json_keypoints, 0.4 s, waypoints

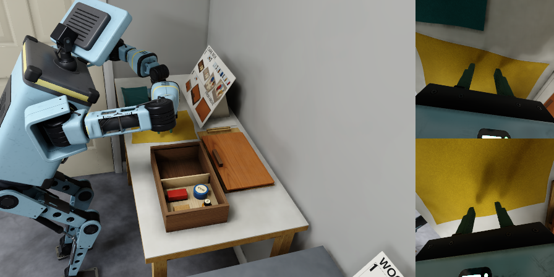R 496 -72 40, 2 0 -100, 98 -20 2, 45. L 532 111 30, 0 0 -100, 98 -19 0, 44. Base. Camera 85 -1303 920, 38 73 -58, 91 -41 7
{"right": {"points": [494.5, -72.2, 160.2, 464.5, -66.0, 39.7, 528.2, -78.8, 40.7]}, "left": {"points": [531.7, 111.2, 150.0, 563.6, 104.8, 30.1, 500.6, 117.0, 29.9]}, "base": [0.0, 0.0, 0.000]}

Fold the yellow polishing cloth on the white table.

{"right": {"points": [491.9, -70.0, 132.7, 463.5, -65.0, 11.7, 527.4, -76.8, 13.7]}, "left": {"points": [531.0, 112.3, 130.2, 563.3, 106.2, 10.4, 500.2, 117.8, 9.9]}, "base": [0.3, 0.2, 0.000]}
